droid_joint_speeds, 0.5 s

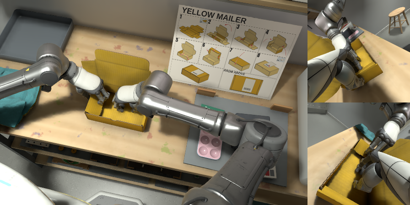R joints 49 42 -75 110 64 -45 -13, 511 -23 18, 1 0 -100, 5 100 0, 26, tips 15 29 134, 26 71 135, 7 72 135, -11 43 71. L joints 32 43 -46 115 73 -66 -33, 512 101 53, 0 -3 -100, 2 100 -3, 25, tips 15 -31 133, 25 -71 134, 7 -72 134, -11 -45 65. Torso joints 804. Base. Camera 101 -188 969, 43 7 -90, 20 -98 2

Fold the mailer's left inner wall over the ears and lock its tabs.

[0.00, 0.00, 0.00, 0.00, 0.00, 0.00, 0.00, 0.72, 0.000, 0.000, 0.000, 0.000, 0.000, 0.000, 0.000, 0.000, 0.000, 0.000, 0.000, 0.000, 0.00, 0.02, 0.00, 0.00, 0.01, -0.01, -0.01, 0.99, 0.001, -0.018, -0.006, 0.000, 0.014, -0.003, -0.001, 0.014, -0.003, 0.000, -0.002, -0.005, 0.000, 0.000, 0.000, 0.000]
